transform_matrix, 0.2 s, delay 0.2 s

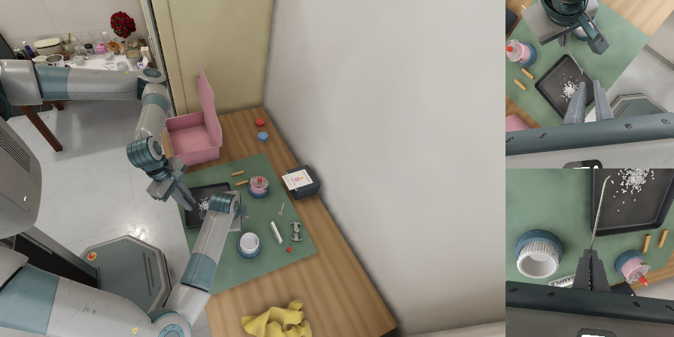R 672 -143 78, 33 20 -92, 29 91 31, 3. L 498 -95 206, 29 -19 -94, -69 -72 -7, 15. Base. Camera 488 -554 989, 27 54 -80, 92 -38 6
right matrix: -0.898 0.288 0.332 0.672 0.367 0.908 0.204 -0.143 -0.242 0.305 -0.921 0.078; gripper: 0.003
left matrix: 0.665 -0.687 0.293 0.498 -0.665 -0.723 -0.187 -0.095 0.340 -0.071 -0.938 0.206; gripper: 0.015
base: 0.000 0.000 0.000

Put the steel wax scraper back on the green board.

right matrix: -0.926 0.070 0.371 0.686 0.087 0.996 0.029 -0.141 -0.367 0.059 -0.928 0.059; gripper: 0.000
left matrix: 0.664 -0.688 0.294 0.498 -0.665 -0.723 -0.188 -0.095 0.341 -0.071 -0.937 0.206
